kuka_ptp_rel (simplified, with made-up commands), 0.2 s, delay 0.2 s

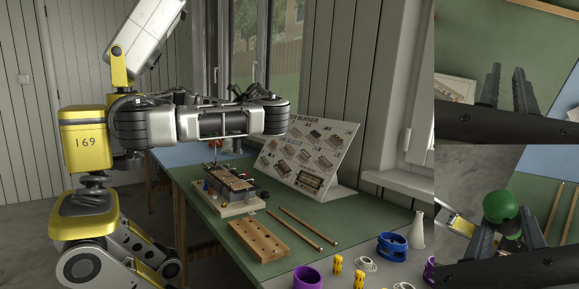R joints 92 16 -83 85 137 -68 120, 368 113 243, -45 67 -59, 84 55 -1, 33. L joints 98 40 -108 73 -80 80 -147, 543 269 82, 0 -1 -100, -3 100 -1, 17. Torso joints 298. Base. Camera -6 -779 398, 38 89 -23, 92 -39 -1

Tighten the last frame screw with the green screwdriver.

R: PTP_REL {A1 0.00, A2 2.88, A3 1.61, A4 -0.47, A5 2.24, A6 -6.79, A7 -3.97}
R: GRIP(0.2)
L: PTP_REL {A1 -0.46, A2 -0.07, A3 -0.14, A4 -0.05, A5 -0.20, A6 -0.52, A7 0.04}
SET_torso({t1 4.7})
